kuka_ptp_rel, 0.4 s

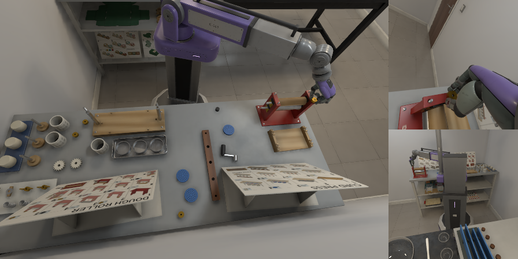R joints -69 94 157 -4 -56 6, 309 705 1035, 0 0 -100, 43 90 1, 14, tips 14 31 122, 22 58 122, 4 62 123, -8 29 70, -16 30 61. Torso joints 696. Base. Camera 903 176 1705, -44 -1 -90, -16 98 7

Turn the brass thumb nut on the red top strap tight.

PTP_REL {A1 -1.81, A2 0.02, A3 1.6, A4 -8.73, A5 -1.77, A6 14.73}
GRIP(0.1)
SET_index({index_x 0.4, index_y 1.2, index_z 1.1})
SET_ring({ring_x 0.2, ring_y -0.3, ring_z -4.5})
SET_little({little_x -0.5, little_y 0.6, little_z -3.0})
SET_base({forward 0.1, left -0.1, turn_left -0.05})
